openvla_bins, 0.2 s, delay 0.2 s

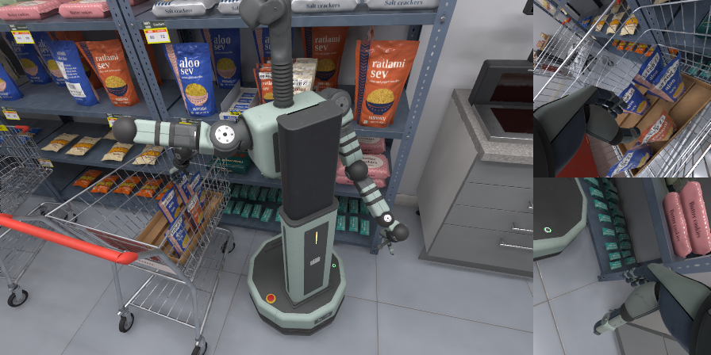R 545 305 1307, 28 79 55, -13 -54 83, 81, tips 13 -10 103, 18 89 104, 3 90 105, -11 90 102. L -372 12 1307, 23 76 61, 88 9 -46, 38, tips 12 -14 104, 18 -65 105, 3 -65 105, -11 -65 103. Base. Camera 1631, -8 -74 -67

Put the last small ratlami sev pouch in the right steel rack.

128 128 128 128 128 128 255 128 128 128 128 128 128 128 128 128 128 128 128 128 139 132 127 126 124 120 128 128 128 128 128 128 128 128 128 128 128 128 128 128 128
